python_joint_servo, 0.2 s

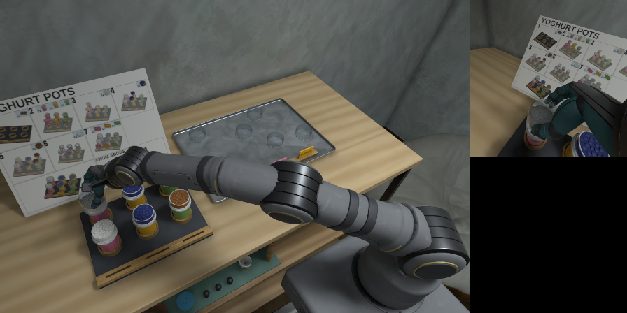R joints -56 65 -22 47 18 25 48, 541 508 115, -3 49 -87, 100 6 0, 44, tips 13 10 104, 18 66 105, 4 67 105. Torso joints 541. Base. Camera 6 434 738, 58 -36 -73, -48 -88 5
arm.servo_j([-0.971, 1.131, -0.386, 0.827, 0.309, 0.434, 0.835])
arm.gripper.move(0.044)
arm.move_thumb(0.013, 0.010, 0.104)
arm.move_index(0.018, 0.066, 0.105)
arm.move_middle(0.004, 0.067, 0.105)
torso.move(0.541)
base.move(0.000, 0.000, 0.000)

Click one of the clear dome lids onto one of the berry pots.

arm.servo_j([-0.968, 1.165, -0.379, 0.829, 0.311, 0.401, 0.836])
arm.gripper.move(0.030)
arm.move_thumb(0.015, 0.036, 0.099)
arm.move_index(0.017, 0.050, 0.102)
arm.move_middle(0.003, 0.058, 0.103)
